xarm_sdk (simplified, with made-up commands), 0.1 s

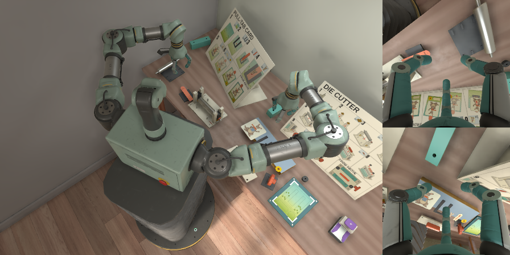R 497 -367 130, 0 0 -100, -51 -86 0, 66, tips 0 -41 146, 36 21 147, -35 20 147. L 551 214 127, 0 -1 -100, 41 91 -1, 66, tips 0 41 147, 35 -20 147, -36 -20 147. Base. Camera -246 -273 1110, 43 23 -87, 45 -89 -1
right.set_servo_cartesian([497.2, -367.0, 130.3, -179.8, 0.1, -30.8])
right.set_gripper_position(393)
right.move_thumb(0.0, -40.7, 146.4)
right.move_index(35.7, 20.5, 146.7)
right.move_middle(-35.4, 20.2, 146.8)
left.set_servo_cartesian([551.4, 214.1, 126.7, -179.6, 0.0, 155.7])
left.set_gripper_position(394)
left.move_thumb(0.0, 40.9, 146.7)
left.move_index(35.3, -20.5, 146.5)
left.move_middle(-35.7, -20.2, 146.8)
base.move(0.0, 0.0, 0.0)

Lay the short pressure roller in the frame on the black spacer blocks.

right.set_servo_cartesian([497.3, -366.8, 130.4, -179.9, 0.1, -30.7])
right.set_gripper_position(395)
right.move_thumb(0.0, -40.8, 146.4)
right.move_index(35.8, 20.5, 146.7)
right.move_middle(-35.4, 21.0, 146.7)
left.set_servo_cartesian([582.3, 275.2, 110.4, -179.8, 0.1, 156.1])
left.set_gripper_position(396)
left.move_thumb(0.0, 41.3, 146.8)
left.move_index(36.2, -20.5, 146.5)
left.move_middle(-36.1, -20.3, 146.8)
base.move(0.2, 0.2, 0.0)
